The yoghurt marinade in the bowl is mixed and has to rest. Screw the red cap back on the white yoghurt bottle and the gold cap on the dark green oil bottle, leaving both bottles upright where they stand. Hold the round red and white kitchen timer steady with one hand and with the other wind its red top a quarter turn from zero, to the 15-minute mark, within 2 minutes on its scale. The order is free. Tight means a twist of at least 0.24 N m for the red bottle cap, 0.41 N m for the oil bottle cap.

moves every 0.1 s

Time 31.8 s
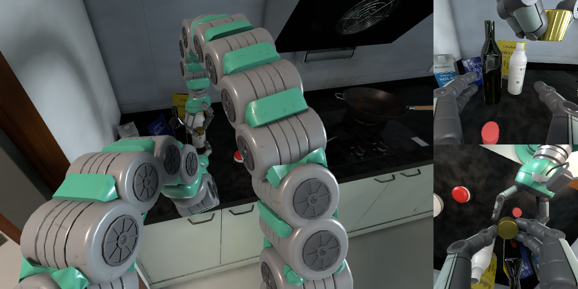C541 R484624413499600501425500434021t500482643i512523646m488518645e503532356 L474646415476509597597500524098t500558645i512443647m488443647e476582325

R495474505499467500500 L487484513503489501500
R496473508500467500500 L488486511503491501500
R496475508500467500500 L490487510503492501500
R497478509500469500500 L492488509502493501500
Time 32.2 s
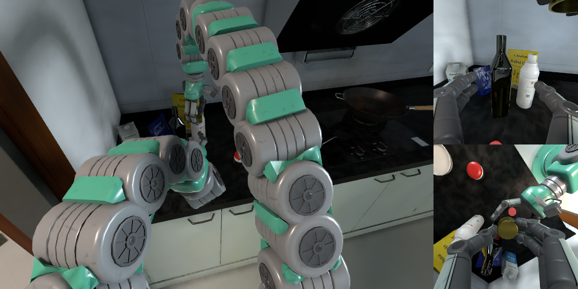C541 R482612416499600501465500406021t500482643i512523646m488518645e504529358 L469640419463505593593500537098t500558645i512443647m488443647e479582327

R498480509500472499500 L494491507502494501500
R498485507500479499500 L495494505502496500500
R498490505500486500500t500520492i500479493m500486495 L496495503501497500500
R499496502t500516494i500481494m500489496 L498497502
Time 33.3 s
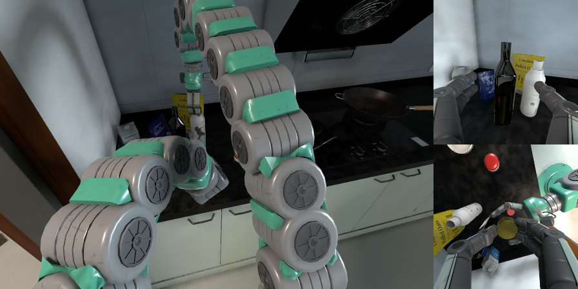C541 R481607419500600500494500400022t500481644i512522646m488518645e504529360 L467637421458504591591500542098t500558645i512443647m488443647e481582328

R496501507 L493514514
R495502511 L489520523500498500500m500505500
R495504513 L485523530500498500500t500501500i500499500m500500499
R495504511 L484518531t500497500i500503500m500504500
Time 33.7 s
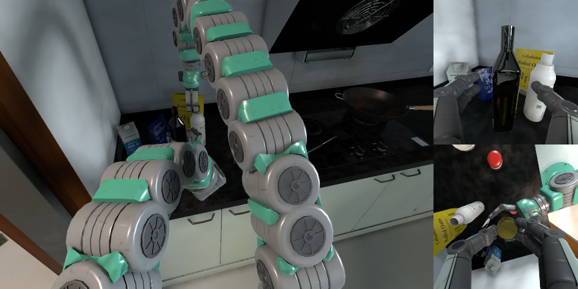C541 R479607423500600500494500400022t500481644i512522646m488518645e502532365 L462645431455503589589500545089t500553645i512447647m488448647e481591334

R496503510 L486516528500499500500t500501500i500501500m500502500
R497502508 L490509522t500498501i500502500m500504501
R498502506 L493506514t500490500i500508500m500509500
L496502507t500498500i500501500m500502500
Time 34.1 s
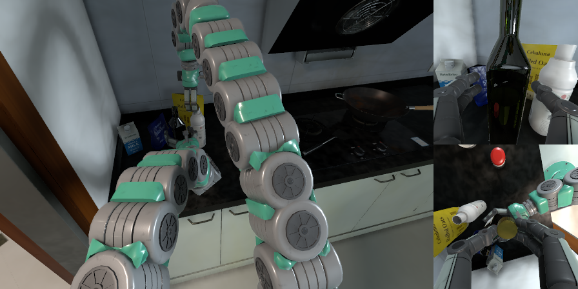C541 R478608427500600500494500400022t500481644i512522646m488518645e501536368 L457650441454503589589500546084t500551646i512449647m488451647e481599340

Lt500493500i500505500m500505500
Lt500505500i500497500m500495500
hold
Lt500501500i500502500m500503500
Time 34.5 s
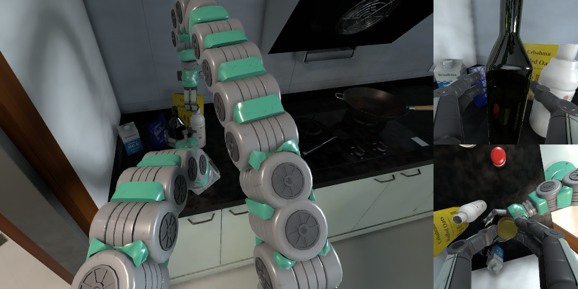C541 R478608427500600500494500400022t500481644i512522646m488518645e501536368 L457650441454503589589500546083t500551646i512450647m488451647e480599340

Lt500495500m500504500
hold
Li500504500m500505500
Li500504500m500505500
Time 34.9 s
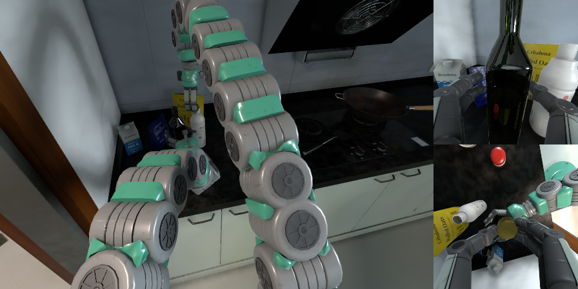C541 R478608427500600500494500400022t500481644i512522646m488518645e501536368 L457650441454503589589500546073t500545646i512454647m488457647e480599340

Li500504500
Lt500498500i500505500m500505500
Lm500505500
Lt500496500i500505500m500505500
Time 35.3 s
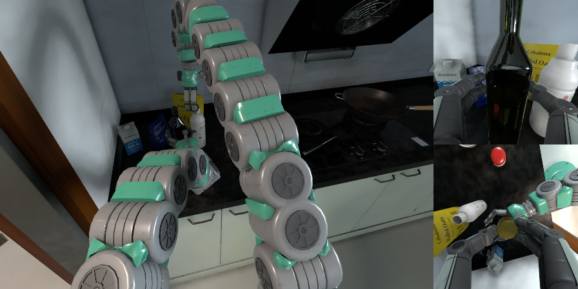C541 R478608427500600500494500400022t500481644i512522646m488518645e501536368 L457650441454503589589500546066t500544646i512459647m488462647e480599340

Lt500496500i500505500m500505500
Lt500496500i500505500m500505500
Lt500495500i500505500m500500499
Lt500495500i500505500
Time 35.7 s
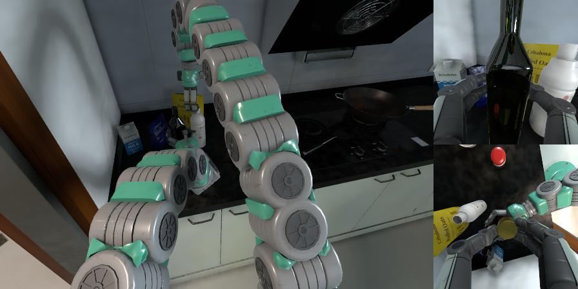C541 R478608427500600500494500400022t500481644i512522646m488518645e501536368 L457650441454503589589500546058t500539646i512464647m488464647e480599340

Lt500500499i500505500m500499500
Lt500494499i500505499m500507500
Lt500481496i500515497m500516498
Lt500469491i500524494m500525494
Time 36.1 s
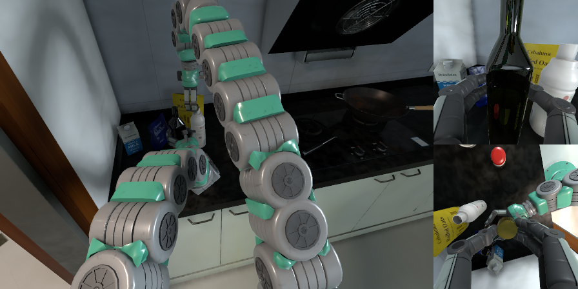C541 R478608427500600500494500400022t500481644i512522646m488518645e501536368 L457650441454503589589500546055t500537645i512465647m488465647e480599340

Lt500467489i500526493m500526493
Lt500466489i500527493m500527493
Li500527492
hold
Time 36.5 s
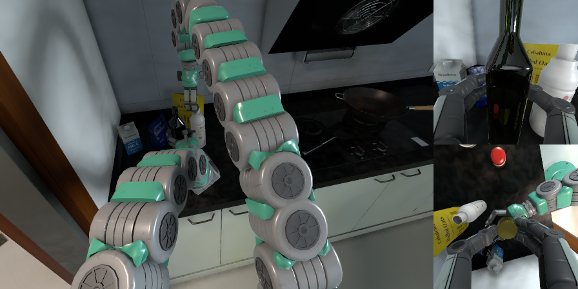C541 R478608427500600500494500400022t500481644i512522646m488518645e501536368 L457650441454503589589500546054t500536645i512466647m488465646e480599340

hold
L500496500
L501492499
L507491496500503501500
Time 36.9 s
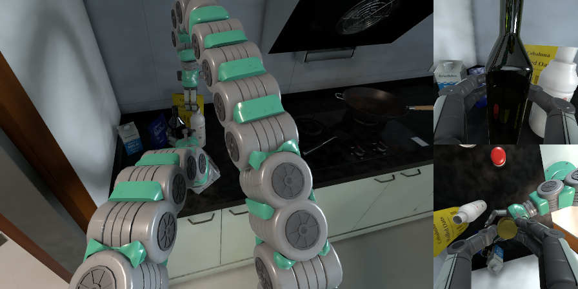C541 R478608427500600500494500400022t500481644i512522646m488518645e501536368 L457649441455504589589500545053t500536645i512466646m488465647e480597340

L515495491500507501500
L525496485500511500500
L532496480500514500500
L536496477501515500500
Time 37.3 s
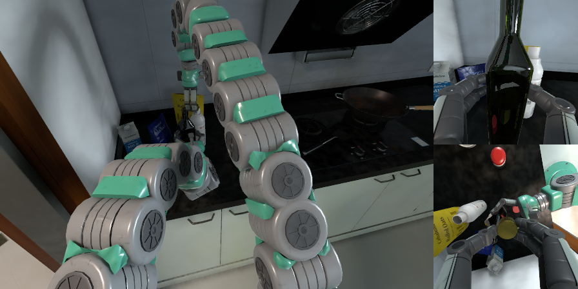C541 R478608427500600500494500400022t500481644i512522646m488518645e501536368 L470647433471504596596501529053t500536645i512466646m488466646e478592336

L536498477500516500500
L532500481500514500500
L527501484500512499500
L519500489500509499500
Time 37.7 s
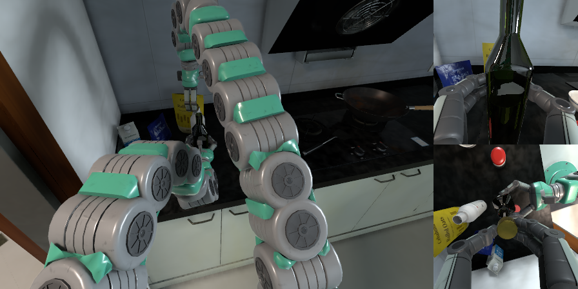C541 R478608427500600500494500400022t500481644i512522646m488518645e501536368 L483648425491504599600500509053t500536645i512466646m488466647e478589331

L512501493500506500500
L506504497
Rt500518493i500482494m500490497 L502506500
L500503501501500500500
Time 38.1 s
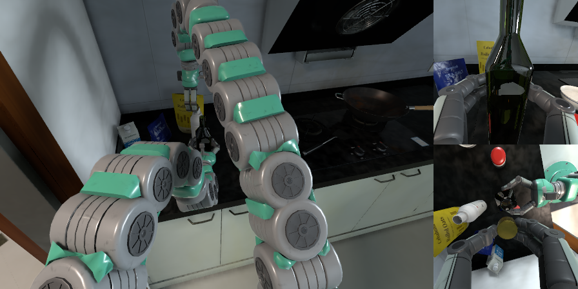C541 R478608427500600500494500400022t500481644i512522646m488518645e501536368 L486650424494504600600500506053t500536645i512466646m488466646e478590331

L500501500
hold
hold
hold
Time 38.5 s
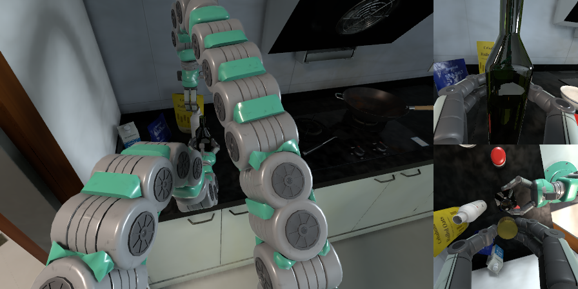C541 R478608427500600500494500400022t500481644i512523646m488518645e501536368 L486650424494503600600500506053t500536645i512466646m488466646e478590331

hold
hold
R507502500
R514505499
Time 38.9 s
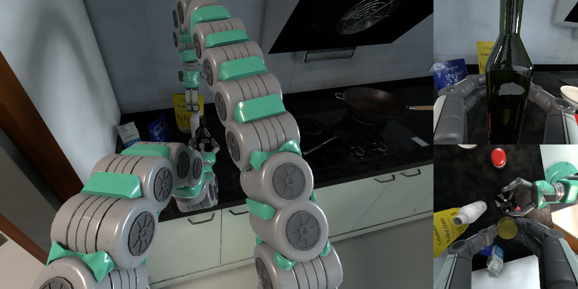C541 R480609427500600500494500400022t500481644i512523646m488518645e501535368 L486650424494503600600500506053t500536645i512466646m488466646e478590331

R516509498
R515512498
R511511499
R506509500
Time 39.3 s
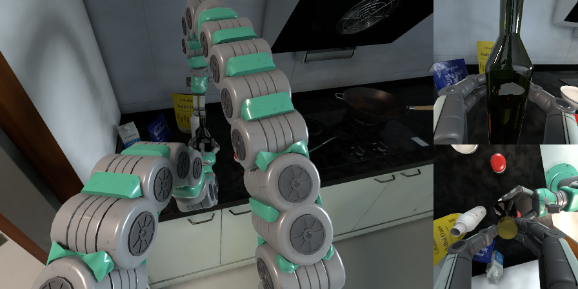C541 R485614426500600500494500400022t500481644i512523646m488518645e505535367 L486650424494503600600500506053t500536645i512466646m488466647e478590331

R502505500
hold
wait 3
R500500500
R500502501
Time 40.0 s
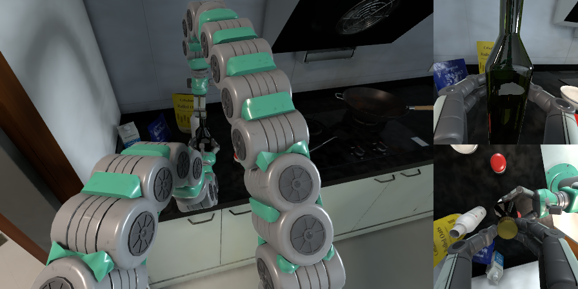C541 R485615426500600500494500400022t500481644i512523646m488518645e505535367 L486650424494503600600500506053t500536645i512466646m488466647e478590331

R500504501
R500504500
R500504500
R500504500
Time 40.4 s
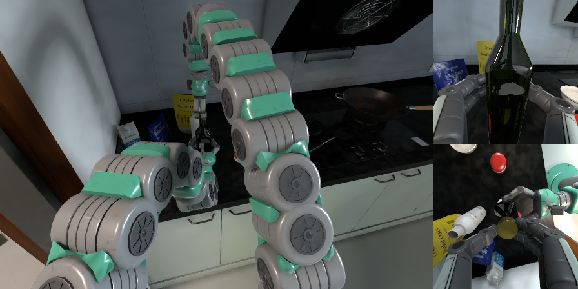C541 R485616426500600500494500400022t500481644i512523646m488518645e505536368 L486650424494503600600500506053t500536645i512466646m488466647e478590331

R500505500t500519492i500480493m500488496
R500507500t500522490i500478492m500486496
R500507500t500521491m500487496 L500501499
R500505500t500518493i500481494m500490497 Lm500527492
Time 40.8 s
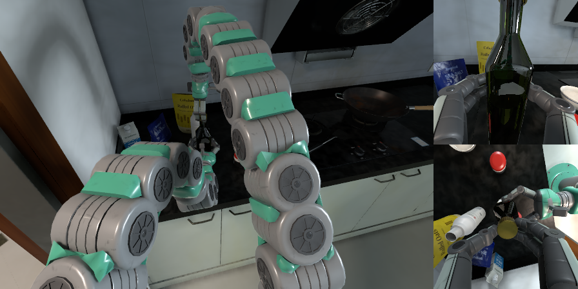C541 R485619426500600500494500400022t500481644i512523646m488518645e505536368 L486650424494503600600500506053t500536645i512466646m488466647e478590331

R500503500i500481493
R500502500m500489496
hold
hold
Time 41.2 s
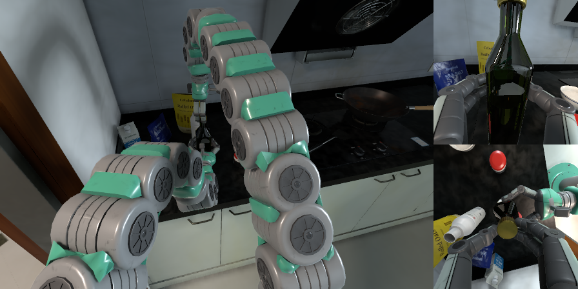C541 R485620426500600500494500400022t500481644i512523646m488518646e505537368 L486650424494503600600500506053t500536645i512466646m488466646e478590331

R500500500500506500500
R501501500500514500500
R501501501500524500500
R501501501500533500500
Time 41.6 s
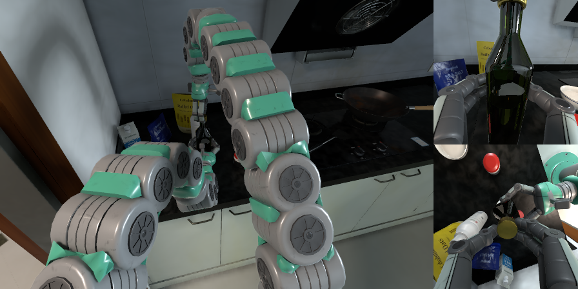C541 R486620426500600500473500404022t500481644i512522646m488518645e505537368 L486650424494503600600500506053t500536645i512466646m488466646e478590331

R501501501500537500500
R502501500500539500500t500521490i500479492m500487495
R502501500500539500500t500524488i500477491m500485494
R502501500500539500500t500526487i500475490m500483493
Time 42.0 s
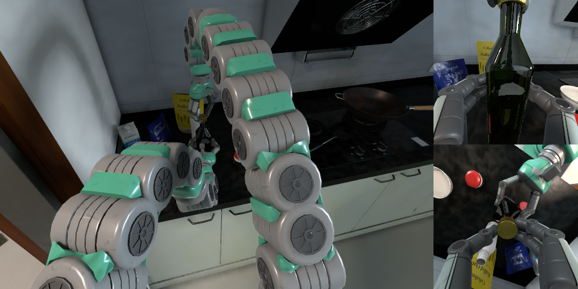C541 R486620426500600500425500434022t500481644i512522646m488518645e506537368 L486650424494503600600500506053t500536645i512466646m488466646e478590331

R501501500500539500500
R501502500500539500500
R501501499500539500500
R501501499500539499500
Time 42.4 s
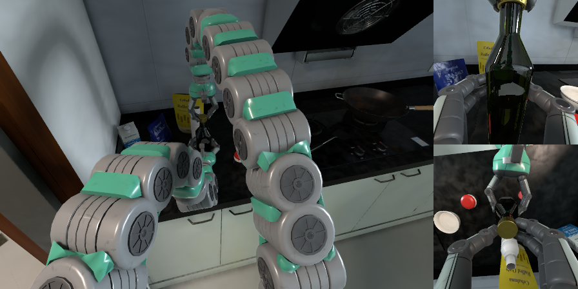C541 R487620426499600500401499487021t500482644i512522646m488518645e506536368 L486650424494503600600500506053t500536645i512466646m488466646e478590331

R501501499500539499500
R501501499500539500500t500523489i500477491m500485495
R501502498500539500500t500526487i500474490m500483494
R501501498499539500500t500523489i500477491m500485495
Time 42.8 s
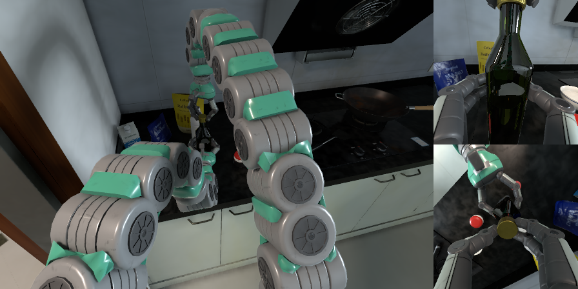C541 R487620426500600500411500545021t500481644i512522646m488518645e506536367 L486650424494503600600500506053t500536645i512466646m488466646e478590331

R501501499499539500500t500526487i500474490m500483493
R500502499500539500500
R500502498500539499500
R500501498500539499500
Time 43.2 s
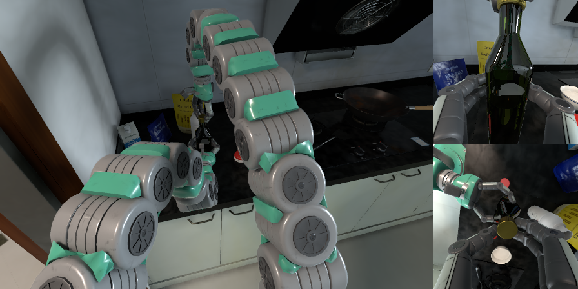C541 R487620425500600500451500587021t500482644i512522646m488518645e506536367 L486650424494503600600500506053t500536645i512466646m488466646e478590331

R500501499500540500500
R499501499499539500500
R499501499499539500500
R499501499500539500500
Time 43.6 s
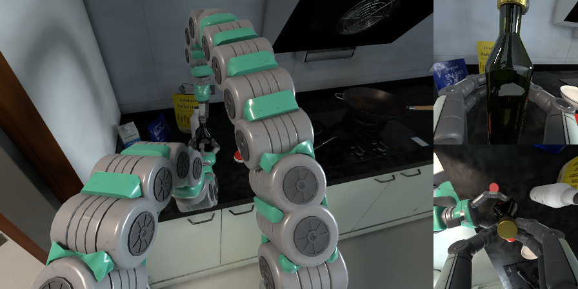C541 R487620425500600500508500600021t500481644i512522646m488517645e506536367 L486650424494503600600500506053t500536645i512466646m488466646e478590331

R499501499500539500500
R499502500500539500500
R499502500499539500500t500523489i500477491m500485495
R499501500499535500500t500526487i500475490m500483494
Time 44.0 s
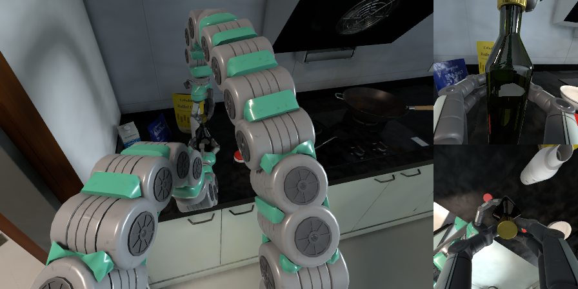C541 R486620424499600500563500578021t500481644i512522646m488517645e506536366 L486650424494503600600500506053t500536645i512466646m488466646e478590331

R499501500500529499500
R499502500500519499500m500483493
R499501500500508500500
hold
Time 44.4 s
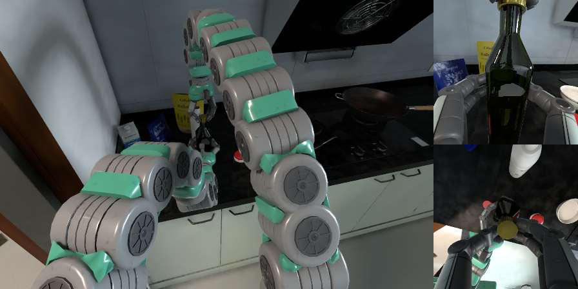C541 R486620424500600500583500556021t500481644i512522646m488517645e505536366 L486650424494503600600500506053t500536645i512466646m488466646e478590331

hold
R500501500500500500500
R500501500500504500500
R500501501499509500500
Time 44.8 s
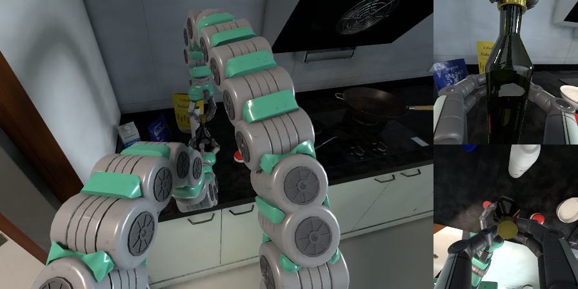C541 R486620424500600500584500554021t500481644i512522646m488517645e505536366 L486650424494503600600500506053t500536645i512466646m488466646e478590331

R499500501499516500500
R499500500500522500500
R499501500500524500500t500524489i500476491m500485494
R499501501500524500500t500519492i500480493m500489496
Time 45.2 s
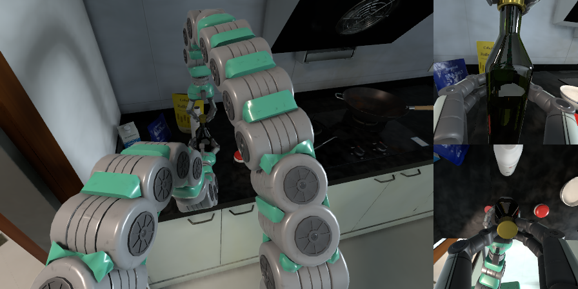C541 R486620424500600500596500526021t500481644i512522646m488518645e505536366 L486650424494503600600500506053t500536645i512466646m488466646e478590331

R499500501500524500500t500522490i500478492m500486495
R500500501500524500500t500525488i500476491m500483494
R500501501500520500500t500526487i500475490m500482493
R500501500500514500500m500484494
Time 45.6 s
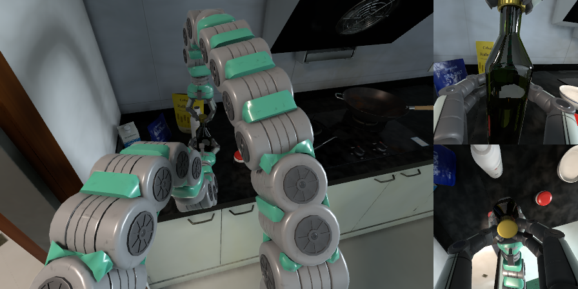C541 R485620425500600500600500494020t500482644i512523646m488516645e505536367 L486650424495503600600500505053t500536645i512466647m488466646e478590331

R500501500500508500500i500474490m500485494
hold
hold
R500501500500504500500
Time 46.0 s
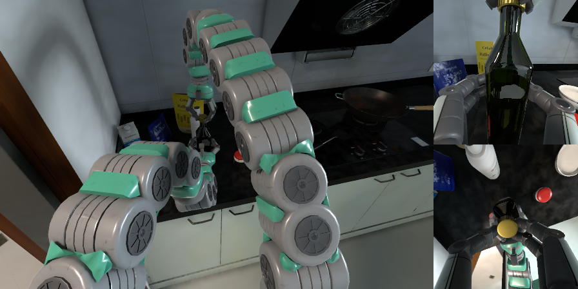C541 R485620425500600500599500488020t500482644i512523646m488515645e505536367 L486650424496503600600500504053t500536645i512466647m488466646e477590331

R500501500500508500500
R500501501500509500500
R500501501500509500500
hold
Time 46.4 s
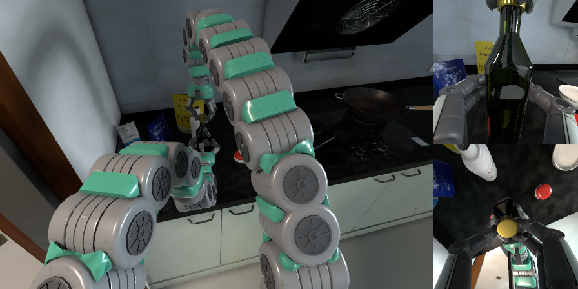C541 R485620425500600500598500478020t500482644i512523646m488515645e505536367 L486650424496503600600500504053t500536645i512466647m488465646e477590331

hold
Rt500519491i500479492m500490496
R500501500499500501500t500507498i500493498m500497499
Rt500499500i500501500m500503501
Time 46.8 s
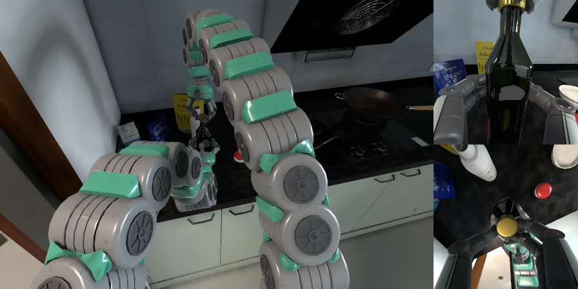C541 R485620425500600500597500477019t500482643i512524646m488513644e505537367 L486650424495504600600500504053t500536645i512466647m488466646e478590331

Rt500498500m500504501
Rt500498500i500501500m500504501
R501500500t500497500i500502500m500504500
R501493500500501500500t500494501i500505500m500509501
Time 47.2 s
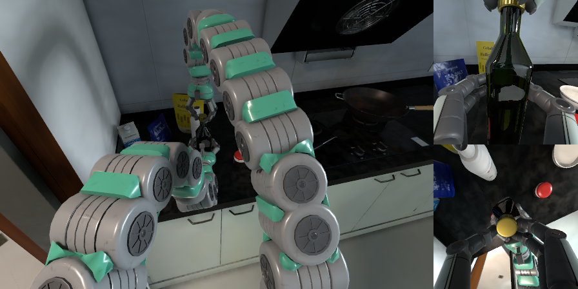C541 R485620425499600499597501477025t500479644i512526646m488517645e505537367 L486650424494504600600500505053t500536645i512466647m488466646e478590331

R501486499500502500500t500487501i500509500m500514501
R501478496t500487501i500506500
R502474493t500492501i500503500m500509501
R504476489 L500497501e504498499
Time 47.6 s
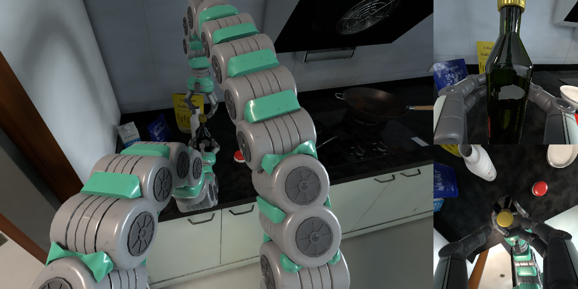C541 R486612423499600500597501475047t500467645i512532646m488530646e506532364 L486650424494504600600500506053t500536645i512466647m488466646e478590331

R504482487 L499493501
R503488489 L492492505500497499500
R503493492m500501500 L485494510501493500500
R502497495 L475495515501489500500
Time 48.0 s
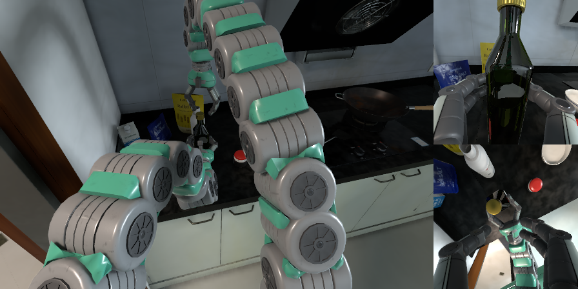C541 R488606418499600500597501475048t500466645i512532646m488531646e507528359 L482648426489504599599500511053t500536645i512466646m488466646e479589331

L467496519500485500500
L463497522500483500500
L462499523500483500500
L466501520500485500500
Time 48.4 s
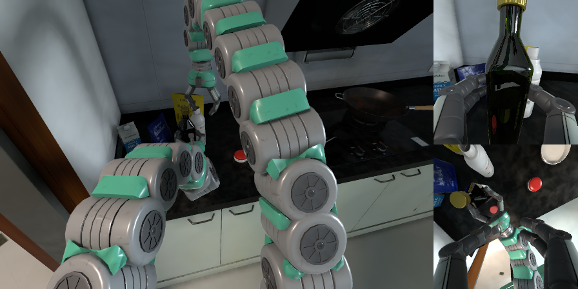C541 R488606418499600500597501475049t500466645i512532646m488532646e508527359 L466647436466504594594500534053t500536645i512466646m488466646e479592336

L473502515500488500500
L482501511500491500500
L488504506500494500500
L494506503
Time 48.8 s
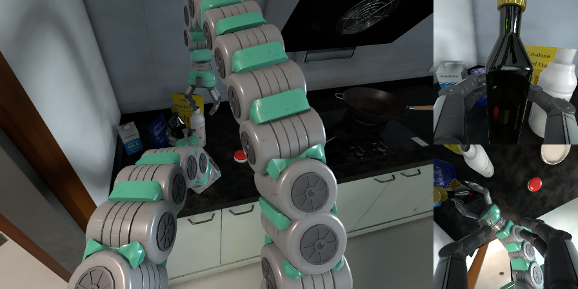C541 R488606418499600500597501475049t500466645i512532646m488532646e508527359 L456648441453504588588500547053t500536645i512466646m488466646e480597340

L499508501
L501505500
hold
hold
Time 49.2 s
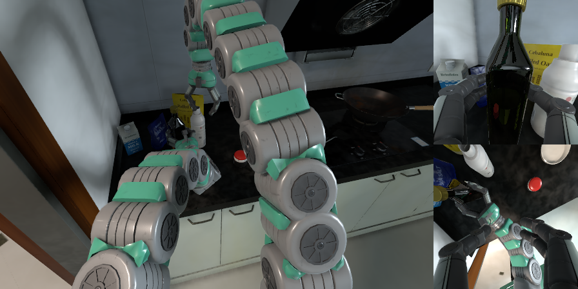C541 R488606418499600499597501475049t500466645i512532646m488532646e508527359 L456650441453503588588500547053t500536645i512466646m488466646e481599340

L500499500500500500500
hold
hold
hold
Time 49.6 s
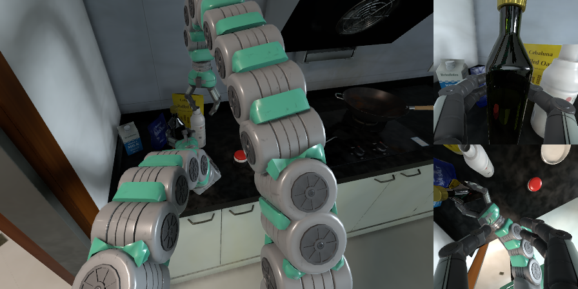C541 R488606418499600499597501475049t500466645i512532646m488532646e508527359 L456650441453503588588500547053t500536645i512466646m488466646e481599340

L500499500
hold
Lt500467490m500528491
hold
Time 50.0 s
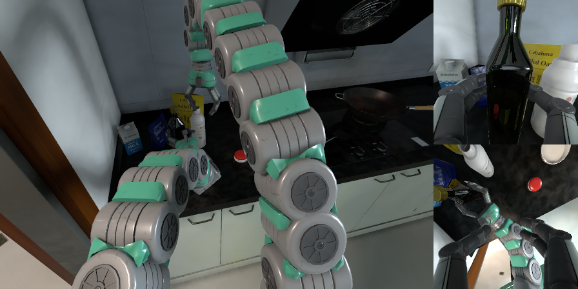C541 R488606418499600499597501475049t500466645i512532646m488532646e508527359 L456650441453503588588500547053t500536645i512466646m488466646e481599340

Rt500497500i500504500m500504500 L500500500t500477495i500519496m500520495
R500499500500499500500t500491500i500509500m500510500 Lt500493499i500506499m500506499
Rt500486500i500514500m500515500 Lt500501500i500499500m500499500
R500500500500499500500t500482500i500518500m500518500 Li500498500m500498500
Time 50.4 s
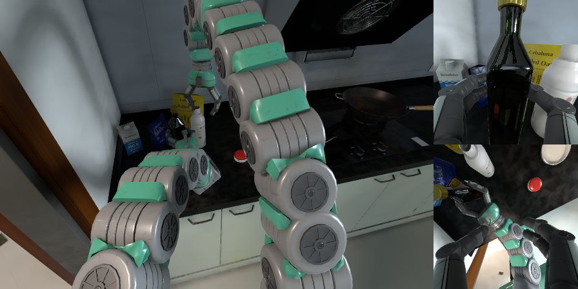C541 R488606418499600499597501476063t500459646i512539646m488540647e508527359 L456650441453503588588500547056t500538645i512465646m488465646e481599340

Rt500482500i500518500m500518500 Lt500501500i500498500m500498500
Rt500488500m500512500 Lt500501500i500498500m500498500
R499500502501499500500 L502500497t500506500i500493500m500494500
R494498509504496499500 L507501486499500500500t500511500i500490500m500490500
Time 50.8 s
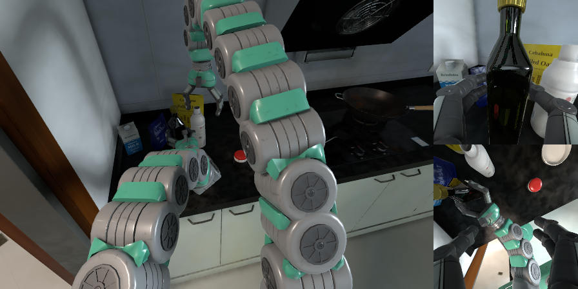C541 R488606418499600500597501477096t500443646i512556647m488556647e507527359 L456650441453503588588500547061t500540645i512462647m488462646e481599340

R488496519507493498500 L513503474498501500500t500508500
R482494529510487498500 L519502462497503499500
R478492536513482499500 L522502454495505498500
R477492538515481500500 L519503458489510495500
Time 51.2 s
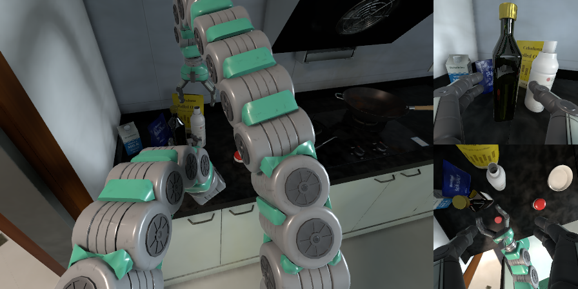C541 R480603430500599514600500496097t500442646i512557647m488556647e502530362 L465651425458508590591500543077t500548645i512454647m488454646e482591332

R479493538515481500500 L512506467484515494500
R484490540516480502500 L503506481480520493500
R490488541516479503500 L496507492477522494500
R498486540516479505500 L494502496476522497500
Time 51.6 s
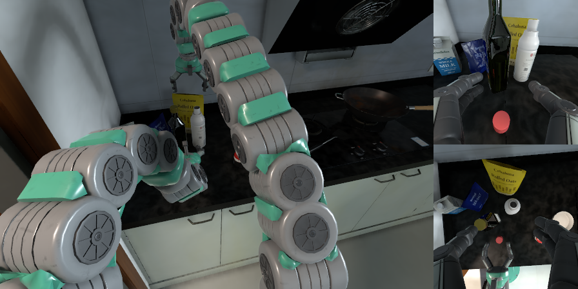C541 R473599448492594534597500525097t500442646i512557647m488556647e502534366 L468655416484536592599500517078t500548645i512454647m488453646e464573326

R505485537515480506500 L495498497476522498500e448462494
R513490530514480507500 L495495498477521500500
R521498523515480508500 L496492500478521502500
R526506516514480509500 L497492500478521503500
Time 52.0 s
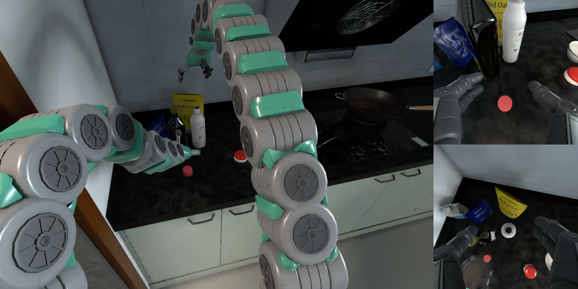C541 R478595462471584546585500553097t500442646i512557647m488557647e515533369 L467654414510564576599501486078t500548645i512453647m488453646e447559324

R528515507513479510500 L497497500478521504500
R529525500512479510500 L498503501479521506500
R529530496511480511500e557522506 L499506501479522508500
R529532494510480511500e554528511 L500509501479522510500
